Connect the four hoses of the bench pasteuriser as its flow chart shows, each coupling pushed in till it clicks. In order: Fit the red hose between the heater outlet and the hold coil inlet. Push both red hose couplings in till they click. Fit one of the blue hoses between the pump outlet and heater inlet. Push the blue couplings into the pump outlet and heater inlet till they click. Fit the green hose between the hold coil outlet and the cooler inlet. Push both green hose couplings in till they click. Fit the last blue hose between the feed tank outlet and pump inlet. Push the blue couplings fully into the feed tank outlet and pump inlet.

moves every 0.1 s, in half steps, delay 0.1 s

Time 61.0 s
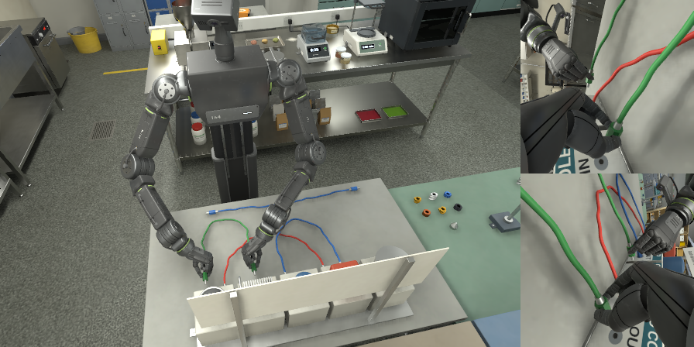C546 R445760369504584445598508519005t512527604i513551605m506538553r491535547l482535543e383701447 L487760377510584447598500518005t513474604i513450605m506462552r492465547l482465543e542704464

R514504437 L514502437
R511502449498500501500 L512500447
R507498462 L509498461
R507496471 L507496471
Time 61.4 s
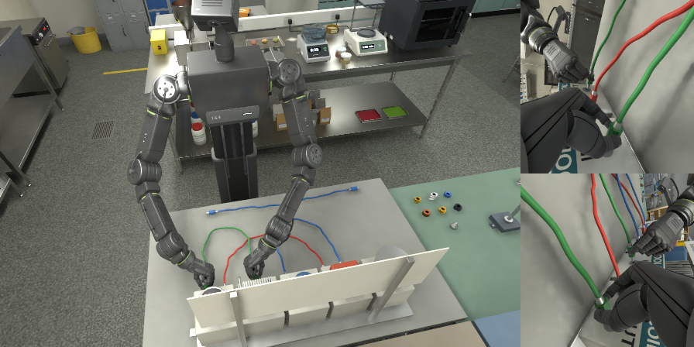C546 R446761359504584445598508519005t512527604i513551605m506538553r491535547l482535543e391700440 L489761367508585448599500516005t514474604i513450606m506462552r491464547l482465543e537699456

R505496476 L504496479
R506496480 L505498481
hold
L506500489
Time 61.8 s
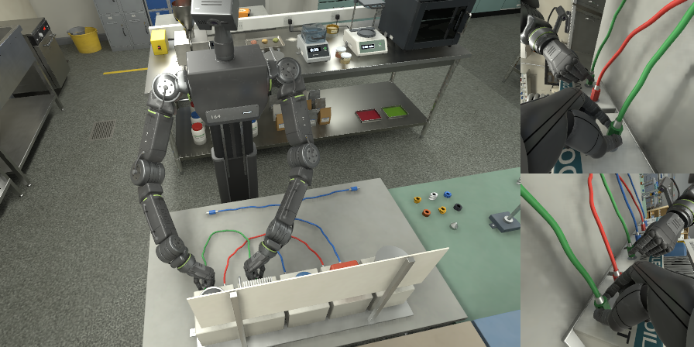C546 R447760356504584445598508519005t514527604i513551605m506538553r491535547l482535543e395699438 L489760364508585447599500516005t515474604i513450606m506462552r491464547l482465543e534697453

hold
Lt500476490
hold
hold
R500500504t500512496i502488496 L502502505497498499500t499487496i502513495
